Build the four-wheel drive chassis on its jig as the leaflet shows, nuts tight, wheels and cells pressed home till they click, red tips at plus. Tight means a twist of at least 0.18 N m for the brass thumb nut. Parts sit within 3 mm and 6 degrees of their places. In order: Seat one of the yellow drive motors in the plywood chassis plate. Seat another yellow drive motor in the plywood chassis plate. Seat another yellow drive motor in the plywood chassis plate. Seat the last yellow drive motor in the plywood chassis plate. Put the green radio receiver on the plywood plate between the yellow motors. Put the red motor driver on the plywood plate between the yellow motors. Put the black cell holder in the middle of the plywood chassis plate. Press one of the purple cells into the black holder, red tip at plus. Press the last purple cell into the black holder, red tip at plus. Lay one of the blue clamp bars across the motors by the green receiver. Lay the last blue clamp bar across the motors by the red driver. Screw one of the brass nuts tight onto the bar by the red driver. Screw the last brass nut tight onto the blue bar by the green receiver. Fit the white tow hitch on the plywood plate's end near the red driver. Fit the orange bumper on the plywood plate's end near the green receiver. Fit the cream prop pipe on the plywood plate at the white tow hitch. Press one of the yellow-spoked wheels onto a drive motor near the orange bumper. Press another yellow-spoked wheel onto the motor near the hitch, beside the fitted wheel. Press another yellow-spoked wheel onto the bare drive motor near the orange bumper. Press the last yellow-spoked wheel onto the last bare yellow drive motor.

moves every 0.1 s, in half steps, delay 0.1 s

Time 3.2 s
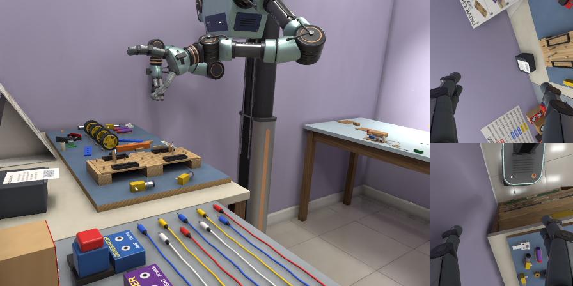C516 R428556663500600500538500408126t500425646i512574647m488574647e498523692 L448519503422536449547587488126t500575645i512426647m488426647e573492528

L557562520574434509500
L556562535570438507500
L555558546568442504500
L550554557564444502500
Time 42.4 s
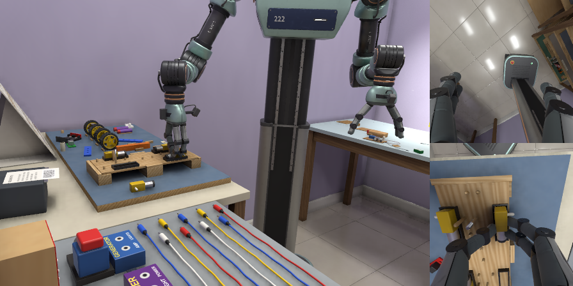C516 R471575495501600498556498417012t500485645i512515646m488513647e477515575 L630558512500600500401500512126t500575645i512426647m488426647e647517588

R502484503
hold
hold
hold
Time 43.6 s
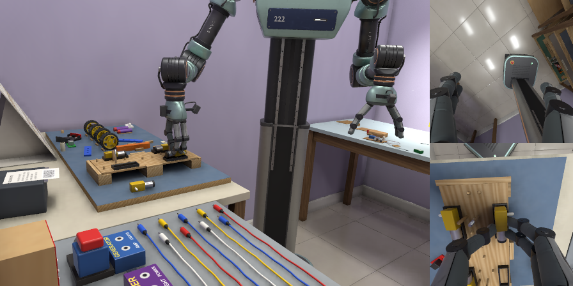C516 R471573495501600499556498417012t500485645i512515647m488513647e476514575 L630558512500600500401500512126t500575645i512426647m488426647e647517588

R502504503495498506500
R502510503495498506500
R501514502
R500510503
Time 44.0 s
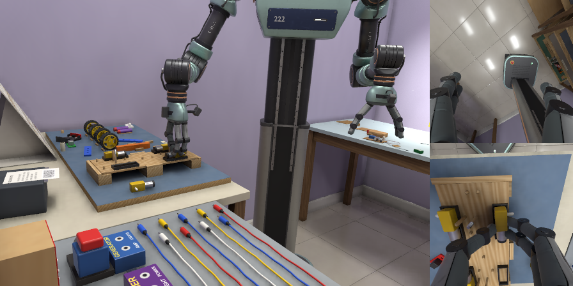C516 R471574495498600496557498418012t500485645i512515647m488513647e478515576 L630558512500600500401500512126t500575645i512426647m488426647e647517588

hold
hold
R501500502t500511496i500490496m500491496
Rt500504499i500497499m500497499
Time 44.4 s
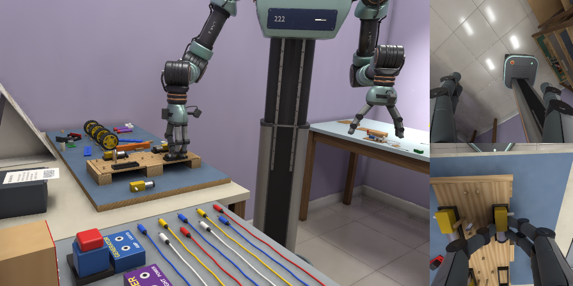C516 R471575495498600496557498418012t500485645i512515647m488513647e478515577 L630558512500600500401500512126t500575645i512426647m488426647e647517588

Rt500499500i500501500m500501500
Rt500498500i500502500m500502500
Rt500497499i500503500m500503500
Rt500497499i500504500m500505500
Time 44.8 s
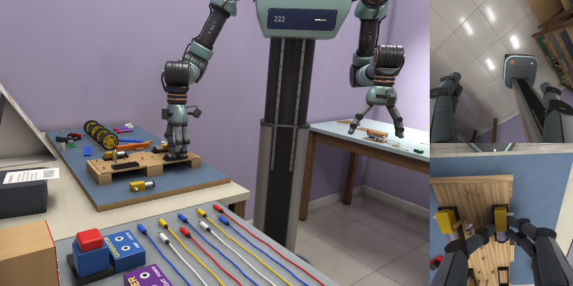C516 R471575495498600496557498418017t500482646i512517647m488514647e478515577 L630558512500600500401500512126t500575645i512426647m488426647e647517588

Rt500494500i500506500m500509500
Rm500507500
hold
Rt500499500i500501500
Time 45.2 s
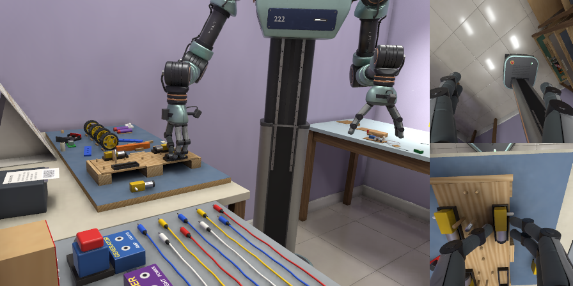C516 R471575495498600496557498418029t500476645i512523647m488522647e479516577 L630558512500600500401500512126t500575645i512426647m488426647e647517588

hold
R501496502
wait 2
R500494503
R500480503
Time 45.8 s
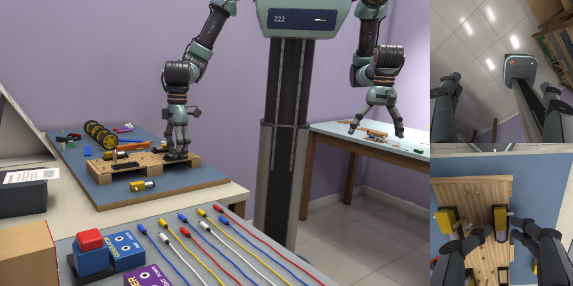C516 R471575495498600496557498418030t500476645i512523647m488523647e478516577 L630558512500600500401500512126t500575645i512426647m488426647e647517588

R499464498
R493456480502502499500
R482460456
R473486430502502499500
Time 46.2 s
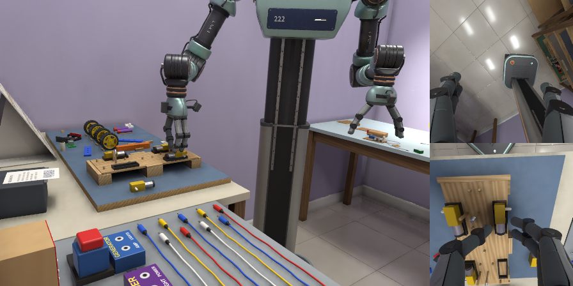C516 R470569493498600496556498417030t500476645i512523647m488523647e476514575 L630557512500600500401500512126t500575645i512426647m488426647e647517588

R465512414502504499500
R462526406502504499500
R462528406503504500500
R463526410503504500500
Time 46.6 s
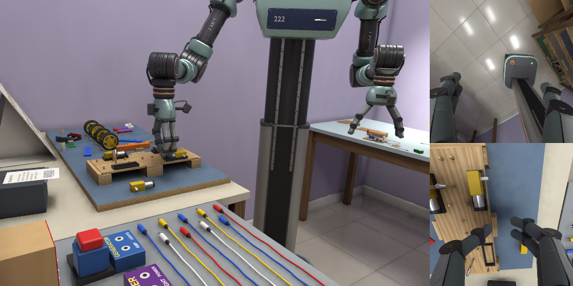C516 R463570476499600498554499416030t500476645i512523647m488523647e479514556 L630558512500600500401500512126t500575645i512426647m488426647e647517588

R466524418
R471520432500502500500
R479518448
R487512470
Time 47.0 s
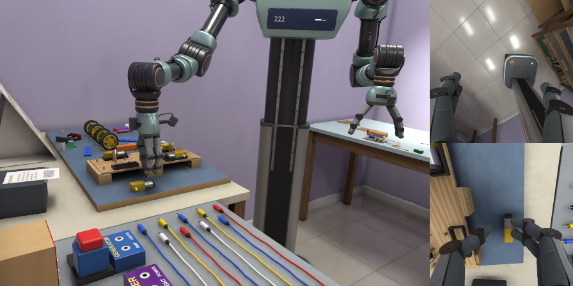C516 R456576459500600500552500415030t500476645i512523647m488523647e482506533 L630558512500600500401500512126t500575645i512426647m488426647e647517588

R496504488
hold
hold
hold
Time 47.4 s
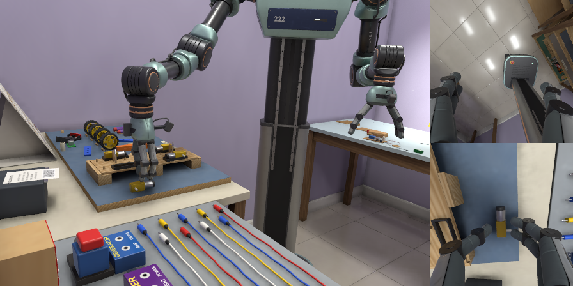C516 R455577454500600500552500415030t500476645i512523647m488523647e483502527 L630558512500600500401500512126t500575645i512426647m488426647e647517588

hold
R500514503500502500500
R498528504
R501530504
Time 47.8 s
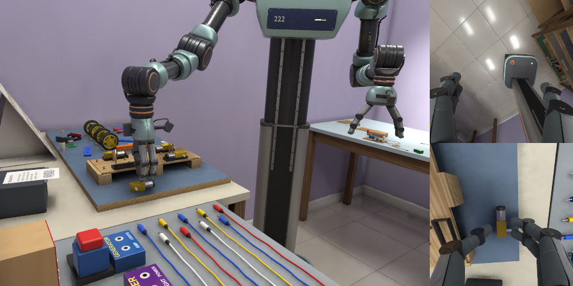C516 R455579454500600500552500414030t500476645i512523647m488523647e483501527 L630558512500600500401500512126t500575645i512426647m488426647e647517588

R501520502
R502510503
hold
hold
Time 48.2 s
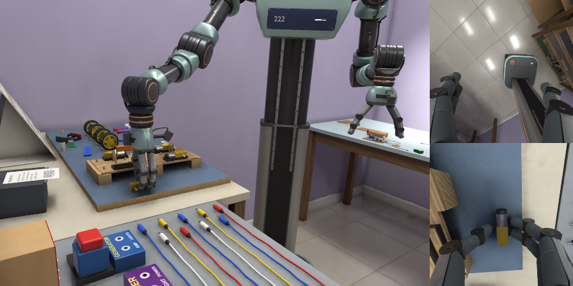C516 R454584455500600500551500414030t500476645i512523647m488523647e483500525 L630558512500600500401500512126t500575645i512426647m488426647e647517588

R501498502
hold
hold
Rt500504500i500495500m500496500
Rt500505500m500495500
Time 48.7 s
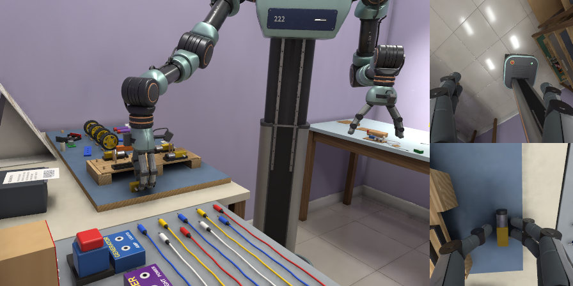C516 R454584455500600500551500414030t500476645i512523647m488523647e483500525 L630558512500600500401500512126t500575645i512426647m488426647e647517588

Rt500505500i500495500m500495500
Rt500505500i500495500m500495500
Rt500505500i500495500m500495500
Rt500505500i500495500m500495500
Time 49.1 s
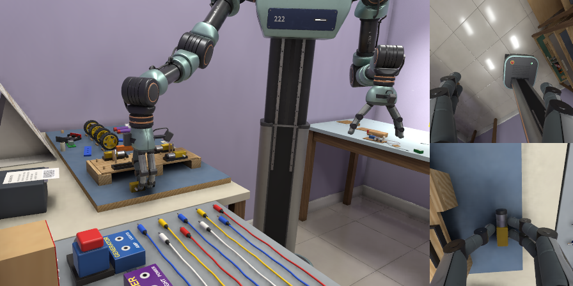C516 R454584455500600500551500414019t500482645i512517647m488518647e483500525 L630558512500600500401500512126t500575645i512426647m488426647e647517588

Rt500501499i500499499m500499499
Rt500506497i500495498m500495498
Rt500512495i500491496m500491496
Rt500515494i500488496m500488496
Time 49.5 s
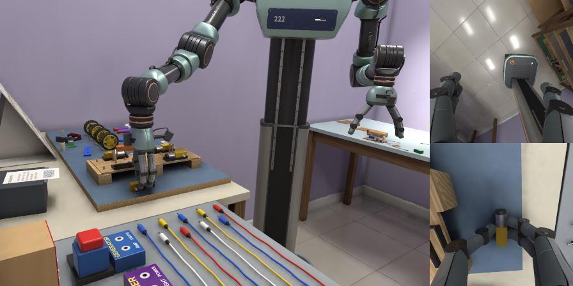C516 R454584455500600500551500414015t500483645i512516647m488516647e483500525 L630558512500600500401500512126t500575645i512426647m488426647e647517588

R501494502
R501478502m500488496
R498458507
R480442527500498500500
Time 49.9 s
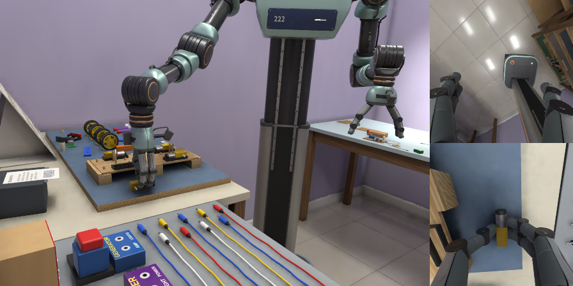C516 R454582455500600500551500414013t500485645i512514647m488516647e483500525 L630558512500600500401500512126t500575645i512426647m488426647e647517588

R461434552500496500500
R444432569500494500500
R441442574502494499500
R448470567502496499500
